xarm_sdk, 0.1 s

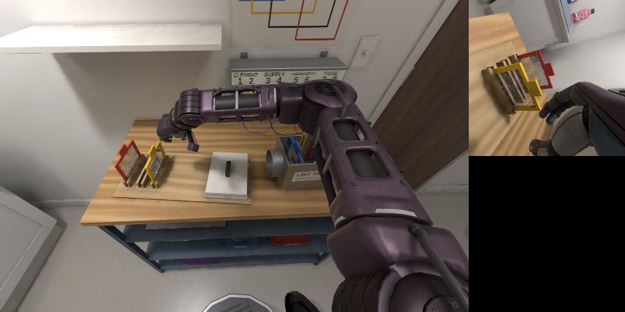R 594 -7 187, 46 -19 -86, 37 93 -1, 29, tips 12 19 104, 19 60 105, 5 60 105, -8 34 56, -18 33 50. Base. Camera 127 -29 568, 64 -23 -73, -34 -94 0
arm.set_servo_cartesian([593.9, -6.9, 187.4, -179.5, 30.2, 158.3])
arm.set_gripper_position(301)
arm.move_thumb(12.2, 18.6, 104.2)
arm.move_index(19.4, 60.0, 105.5)
arm.move_middle(5.1, 59.6, 105.2)
arm.move_ring(-8.3, 34.1, 55.7)
arm.move_little(-18.2, 32.6, 50.0)
base.move(0.0, 0.0, 0.0)

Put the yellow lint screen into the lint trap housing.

arm.set_servo_cartesian([613.1, 44.2, 181.3, -180.1, 30.0, 157.1])
arm.move_thumb(12.3, 17.9, 104.3)
arm.move_index(19.4, 60.3, 105.5)
arm.move_middle(5.2, 60.0, 105.3)
arm.move_ring(-8.3, 34.4, 55.3)
arm.move_little(-17.9, 32.6, 50.4)
base.move(-0.1, 0.1, 0.0)
